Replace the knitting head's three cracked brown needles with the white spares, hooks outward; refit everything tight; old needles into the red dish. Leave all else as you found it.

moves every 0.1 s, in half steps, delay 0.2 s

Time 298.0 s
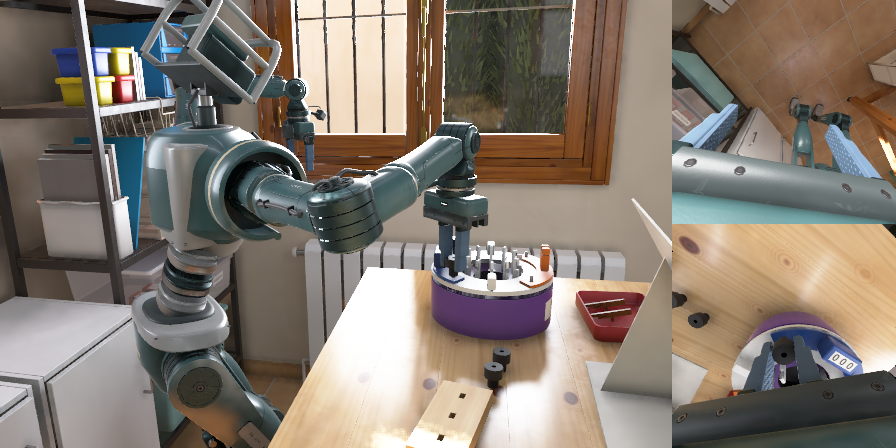C516 R550591490500600501456500590025e503551432 L472577662499600499549500413110e397517665

R500500500498608497500
R500500500496608498500
R500500500497610499500
R500500500499608498500
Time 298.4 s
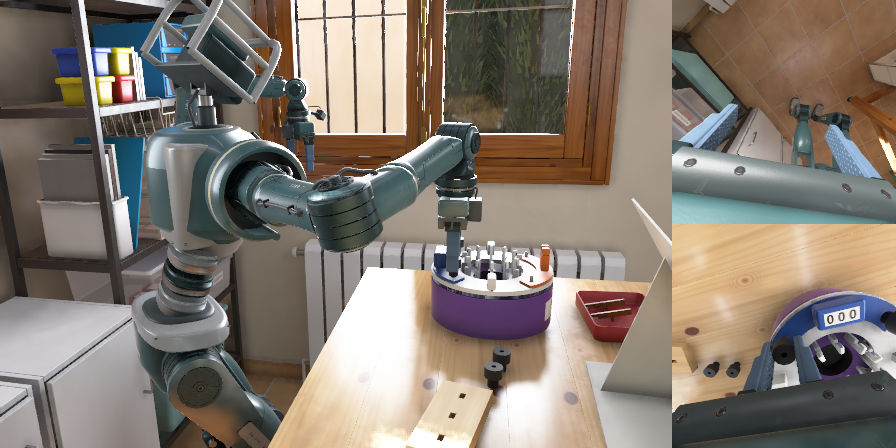C516 R550591490500600501535499594025e503551432 L472577662499600500549500413110e397516665

R499500498496608498500
R499500498496608498500
R499500498498608497500
R499500498499608498500
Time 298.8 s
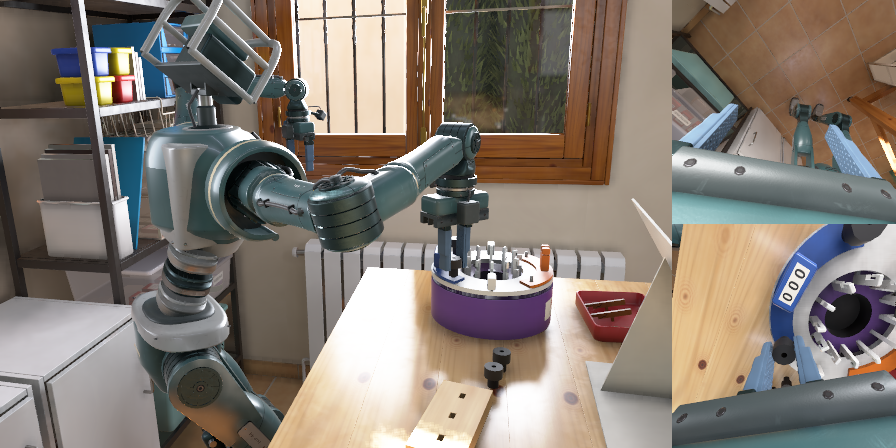C516 R550591490500600500593500538025e503551432 L472577662499600499549500413110e397516665

R497500499499610498500
R497500499498610497500
R497500499498608497500
R497500499498608497500
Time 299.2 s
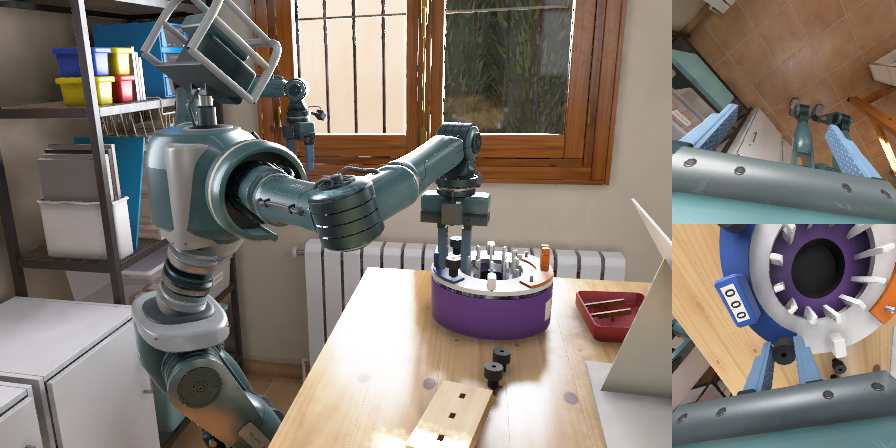C516 R550591490500600500590501457025e503551432 L472577662499600499549500413110e397516665

R497500499498608497500e499502498
R497500499498608497500
R496500500496608498500
R496500500496608498500
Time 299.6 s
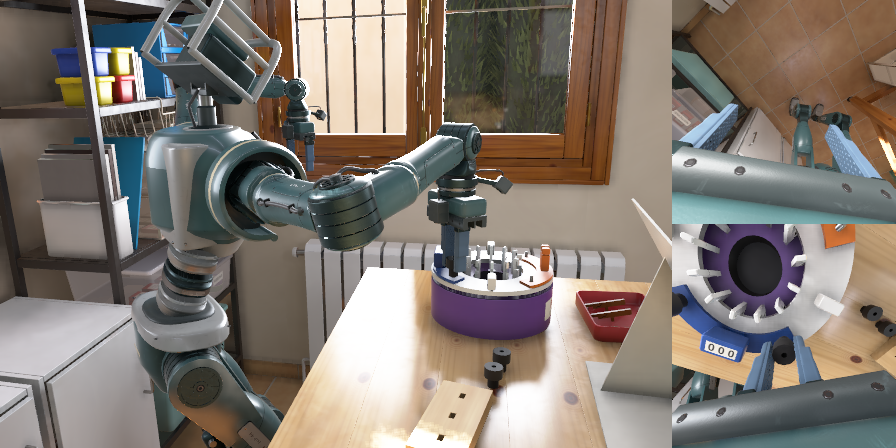C516 R550592490500600501530501405025e503550432 L472577662499600499549500413110e397516665

R496500500496608498500
R496500500497608499500
R496500500497610499500
R497500502499608498500
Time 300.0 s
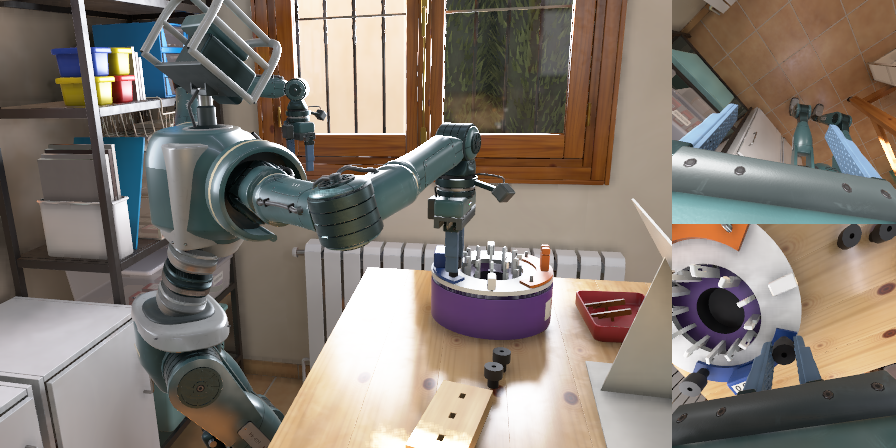C516 R550592490500600500459500409025e503550432 L472577662499600500549500413110e397516665

R497500502499608498500
R497500502499608498500e503506501
R497500502499608498500
R497500502499602498500
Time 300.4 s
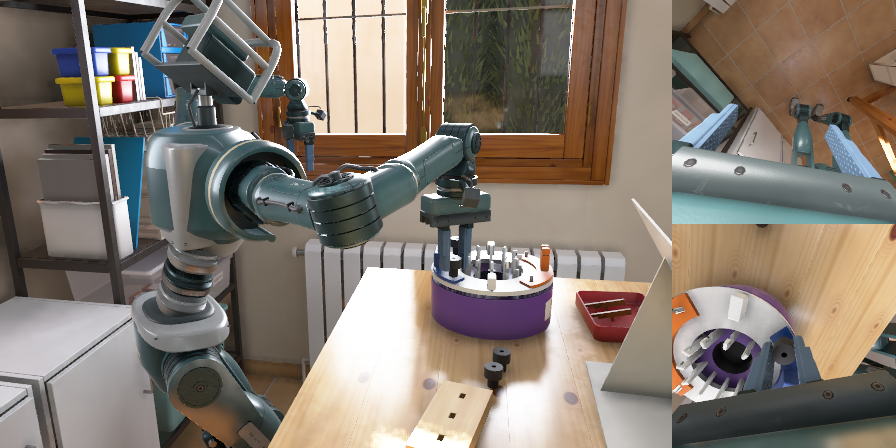C516 R550592490500600500402500478025e503550432 L472577662499600500549500413110e397516665

R497500502499562498500
R499498503499522498500
hold
hold
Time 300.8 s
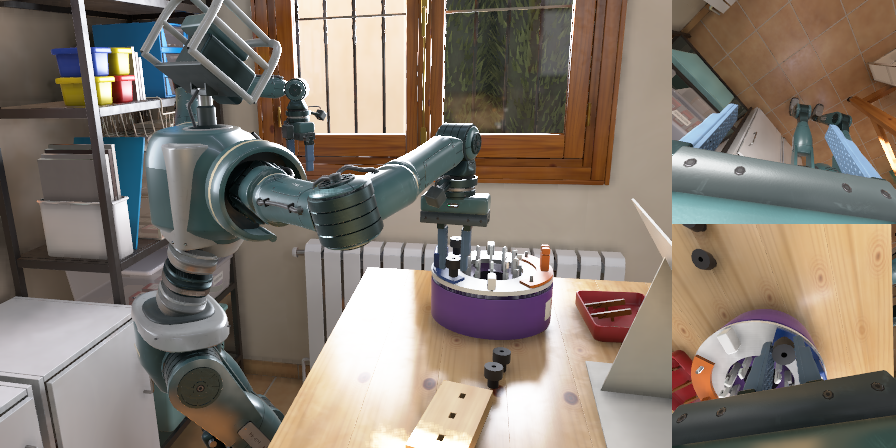C516 R550592490500600500407500536025e503550432 L472577662499600500549500413110e397517665

R498500501500452500510
R498500501501406502507
R498498501501392502500
R500500500501392502500
